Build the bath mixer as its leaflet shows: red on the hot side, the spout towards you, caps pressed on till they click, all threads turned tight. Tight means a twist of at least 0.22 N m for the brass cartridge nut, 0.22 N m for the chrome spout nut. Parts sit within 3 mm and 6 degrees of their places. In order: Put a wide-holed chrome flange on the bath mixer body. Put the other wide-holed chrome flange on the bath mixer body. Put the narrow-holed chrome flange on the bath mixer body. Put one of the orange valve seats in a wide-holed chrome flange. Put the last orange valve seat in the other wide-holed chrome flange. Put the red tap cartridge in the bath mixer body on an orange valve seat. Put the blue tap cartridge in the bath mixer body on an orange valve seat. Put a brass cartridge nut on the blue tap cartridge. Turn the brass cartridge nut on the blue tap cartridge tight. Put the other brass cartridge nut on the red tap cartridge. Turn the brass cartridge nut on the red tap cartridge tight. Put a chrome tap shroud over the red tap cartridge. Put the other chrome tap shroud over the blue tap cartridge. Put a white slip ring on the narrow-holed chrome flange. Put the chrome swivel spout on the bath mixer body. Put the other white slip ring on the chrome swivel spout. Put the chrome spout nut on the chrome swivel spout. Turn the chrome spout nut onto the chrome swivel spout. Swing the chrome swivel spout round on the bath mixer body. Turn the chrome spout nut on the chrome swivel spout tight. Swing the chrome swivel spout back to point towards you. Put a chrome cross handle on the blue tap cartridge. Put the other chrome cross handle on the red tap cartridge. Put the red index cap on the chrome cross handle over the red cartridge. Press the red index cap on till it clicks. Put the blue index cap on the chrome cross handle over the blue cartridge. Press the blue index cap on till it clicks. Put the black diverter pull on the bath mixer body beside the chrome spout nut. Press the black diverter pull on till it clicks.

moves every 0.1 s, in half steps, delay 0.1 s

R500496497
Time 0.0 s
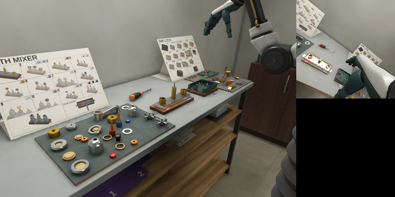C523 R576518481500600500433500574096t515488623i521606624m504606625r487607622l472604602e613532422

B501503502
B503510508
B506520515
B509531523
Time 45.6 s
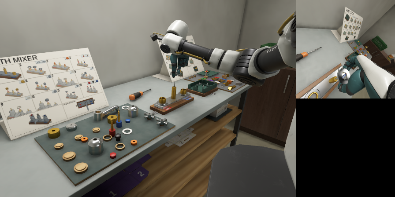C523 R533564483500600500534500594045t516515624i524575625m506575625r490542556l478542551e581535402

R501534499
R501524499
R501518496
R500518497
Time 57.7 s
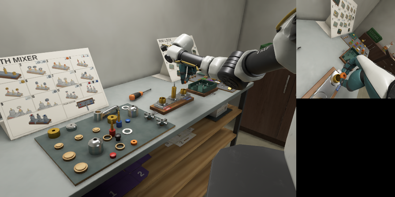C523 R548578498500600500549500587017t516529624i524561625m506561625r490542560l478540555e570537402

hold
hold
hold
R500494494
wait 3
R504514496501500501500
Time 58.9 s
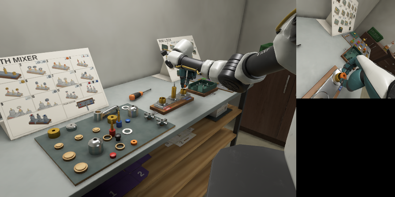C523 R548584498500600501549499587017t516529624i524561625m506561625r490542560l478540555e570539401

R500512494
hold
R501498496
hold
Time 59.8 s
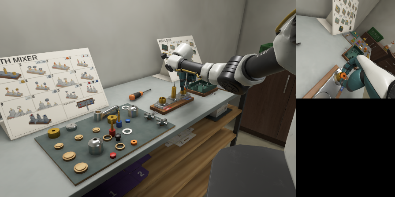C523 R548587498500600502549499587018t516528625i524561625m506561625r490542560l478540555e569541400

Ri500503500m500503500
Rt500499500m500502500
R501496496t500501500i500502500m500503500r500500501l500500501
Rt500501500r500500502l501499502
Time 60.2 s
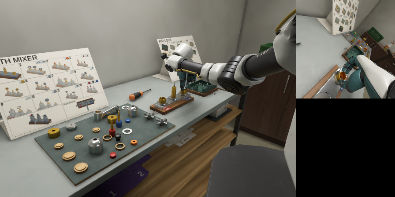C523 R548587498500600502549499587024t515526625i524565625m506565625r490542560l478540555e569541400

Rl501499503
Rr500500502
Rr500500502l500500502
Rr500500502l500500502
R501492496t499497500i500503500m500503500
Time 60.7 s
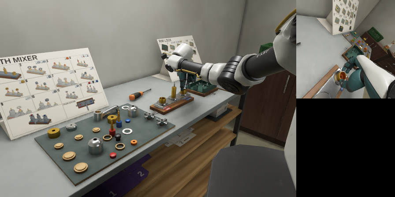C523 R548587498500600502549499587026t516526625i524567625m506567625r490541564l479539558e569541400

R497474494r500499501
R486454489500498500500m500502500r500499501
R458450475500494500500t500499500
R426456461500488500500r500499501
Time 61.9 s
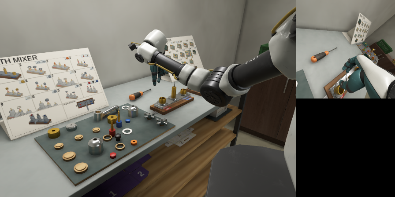C523 R508572475500600501525499597031t515524625i524570625m506570625r490540566l478539559e555548394

R438518412500472500500
R443520407499470501500
R453520405499468501500
R459520400500466500500
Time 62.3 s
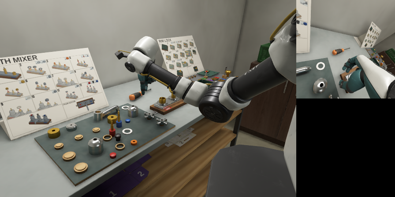C523 R495577456500600501504499600031t515524625i524570625m506570625r490540566l478539559e553557385

R467520397500464500500
R474520395499464499500
R483520393497462500500
R490520394499462501500
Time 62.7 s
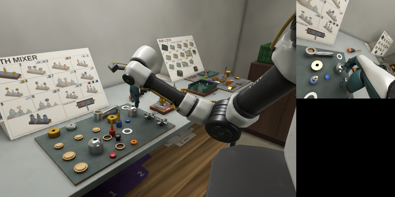C523 R488582435500600501478499598031t515524625i524570625m506570625r490540566l478539559e556567374

R498520394500462500500
R504520394500464500500
R507518400499466501500
R507518408497468500500
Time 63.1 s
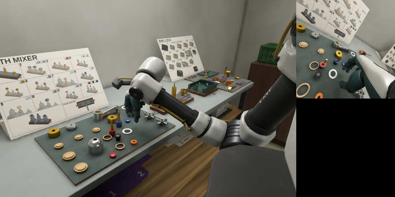C523 R488587413500600501453499588031t515524625i524570625m506570625r490540566l478539559e562575360

R505514426499474499500
R506510441500480500500
R504506459500486500500
R503504472500490500500
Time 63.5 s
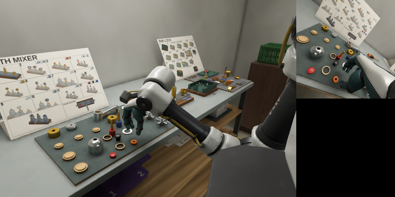C523 R489590398500600500438499578031t515524625i524570625m506570625r490540566l478539559e566580347

R500500486
hold
hold
hold
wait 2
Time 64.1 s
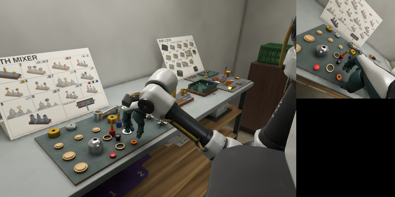C523 R489590396500600500435500576031t515524625i524570625m506570625r490540566l478539559e566581344

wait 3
R499500499
hold
R499498499
hold
hold
R500512497
R500526497
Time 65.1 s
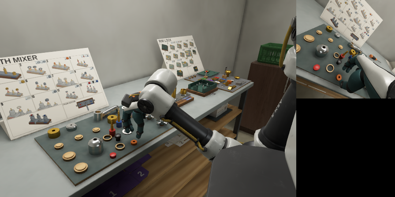C523 R489591396500600500435500576031t515524625i524570625m506570625r490540566l478539559e566581344

R500532497
R499530499
R500526497
R500516497
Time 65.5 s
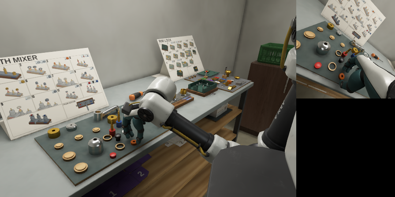C523 R489597396500600500435500576031t515524625i524570625m506570625r490540566l478539559e569581342

R500506497
hold
hold
Rt500506500i500496500m500495500
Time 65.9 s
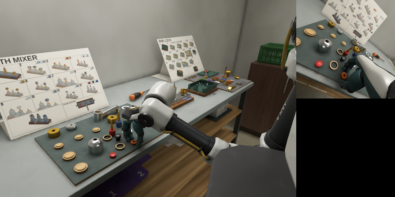C523 R489600396500600500435499576031t515524625i524570625m506570625r490540566l478539559e569582341

hold
Ri500496500m500495500
Rt500501500i500496500m500495500
Ri500496500m500495500
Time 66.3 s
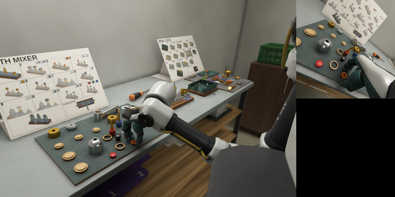C523 R489600396500600500435500576023t515528625i524566625m506565625r490540566l478539559e569582341

Ri500495500m500495500
Ri500495500m500495500
Ri500495500m500495500
Ri500495500m500494500
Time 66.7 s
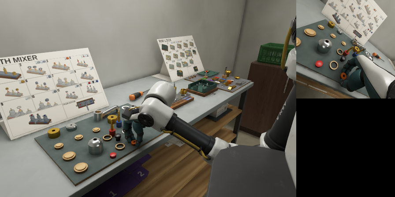C523 R489599396500600500435499576019t515527625i524560625m506560626r490540566l478539559e569582341

Ri499500500m500496500
Rt500508498i499499499m500498498r500500499
Rt501510498i499498499m500497498r500500497l501500498
R500496497t501510498i500496499
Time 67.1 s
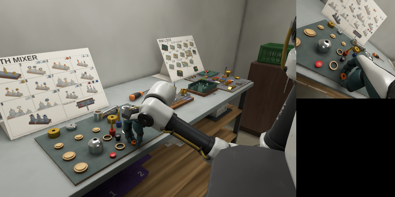C523 R489599396500600501435499576017t515527625i523559625m506559626r490540566l478539559e569582341

R499476499r500500497l501500497
R497450506m500496498r500500497
R485434530500504500500l500500498
R470430558500510500500
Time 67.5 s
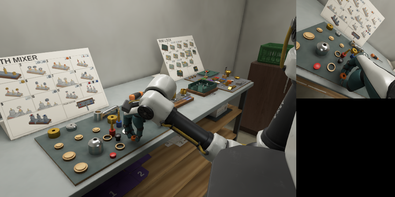C523 R489593397500600500436499576016t515528625i524559626m507559626r490540562l479539556e568581343

R463438582499514499500r500501498l500501498
R461450593500516500500
R463458599500518500500
R472464602500520500500
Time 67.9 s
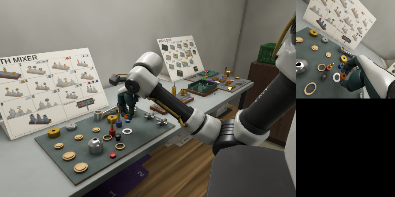C523 R481582415500600500444500583016t515528625i524559626m507559626r490540560l479540554e557575360

R486470605501522501500r500501499l500501499
R503478607501524501500
R524484603503524500500
R544486600503524500500
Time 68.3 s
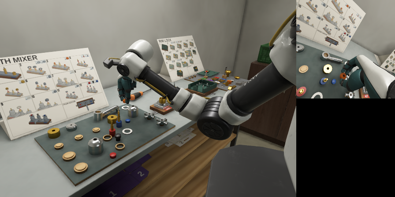C523 R479577438500600499458501591016t515528625i524559626m507559626r490541559l478541553e550565375

R564488589501524501500
R579486576501524501500
R592488563501522499500
R596488554501520499500
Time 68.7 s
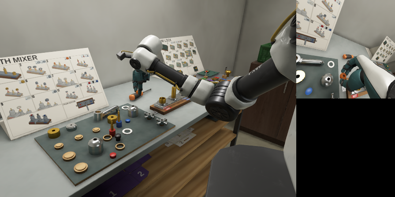C523 R493575457500600499475500597016t515528625i524559626m507559626r490541559l478541553e558557387

R596490542501518501500
R592492535501518501500
R578498527500514500500
R555506518500508500500
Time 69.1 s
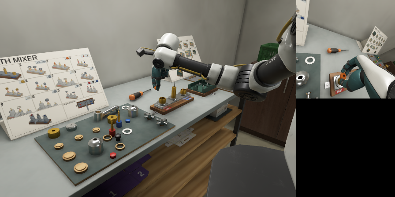C523 R513574466499600500488500599016t515528625i524559626m507559626r490541559l478541553e580545396

R528512508
R510516501
R500510497
hold
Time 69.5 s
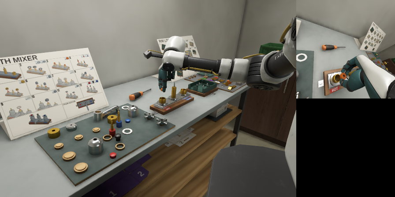C523 R518577468499600500490500600016t515528625i524559626m507559625r490541559l478541553e590538399

hold
hold
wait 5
R501514499501500501500
R503532500504500504500
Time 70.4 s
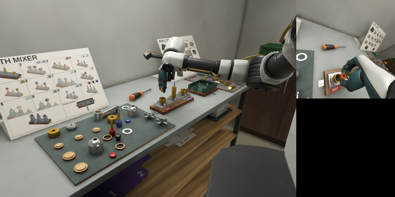C523 R518578468499600500490500600016t515528625i524559626m507559625r490541559l478541553e590538399

R501536499506500506500
R500528500506500503500
R500520500
R500514497501500501500
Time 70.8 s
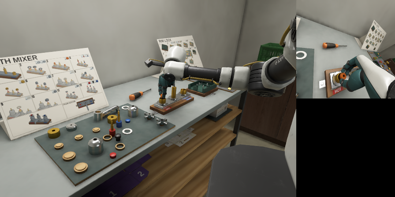C523 R519585469497600503490496599016t515528625i524559626m507559625r490541559l478541553e590542396

R500506497
hold
Rt502508498m499497499
Rt502506499
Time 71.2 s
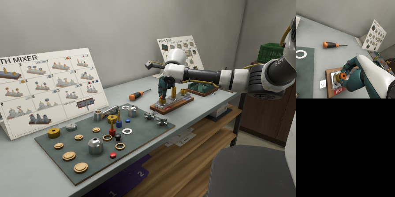C523 R519587469496600504490496599016t515528625i524559626m507559625r490541559l478541553e590544395

Rt500502500i500499500m500499500
Rt499499500i500501500m501501500
Rt499497500i500503500m501504500
Rt500496500i500505500m500505500
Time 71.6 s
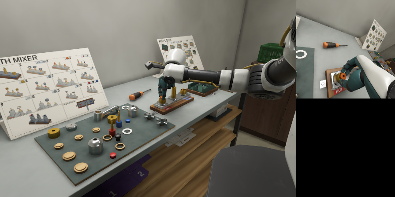C523 R519587469496600504490496599018t515526625i524560626m507559625r490541559l478541553e590544395

hold
Rt500500499m500504501
Rt500502499i500503499m500503500r500500502l500500502
Rt500503500i499502500l500500503
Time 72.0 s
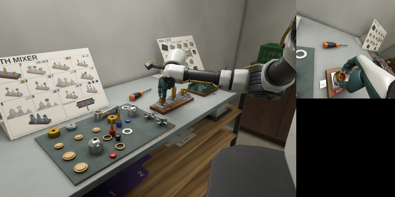C523 R519587469496600504490496599025t515524625i524564626m507564625r490541559l478541553e590544395

Rt500502500l501498505
Rr500500502l501498503
Rl501499503
Rr500500502
R500492497t500497500i500503499m500504500r500500502l500500501
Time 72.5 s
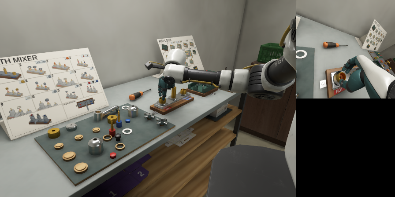C523 R519587469496600504490496599025t515526624i524566626m507566625r490541562l479539558e590544395

R493474493500502500500r500500502
R482458487499504499500t500498500i500503500r500500502
R453464470497506497500
R424482452496510496500r500499501l500500501
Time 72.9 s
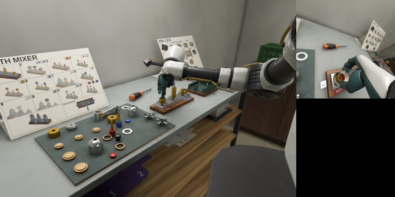C523 R517583468497600503492496600031t515524624i524569625m507570625r490541564l479539559e588544396

R405490437494514494500r500499501
R404490430496514496500
R409490421497514497500
R419490417499514499500
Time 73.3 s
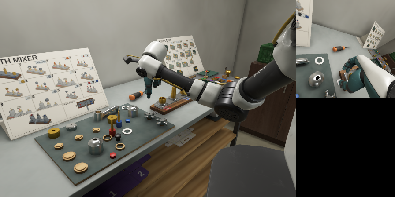C523 R499580456499600500500500600031t515524624i524570626m507570625r490540566l478539560e561559385

R426490412500514500500
R430490408501516499500
R436492403501516499500
R443492398500514500500
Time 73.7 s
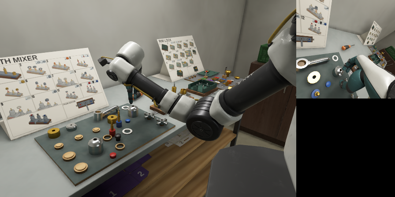C523 R483579438500600500511500599031t515524624i524570626m507570625r490540566l478539560e539564370

R455496401500512500500
R462498408500512500500
R470502422500512500500
R477506438500508500500
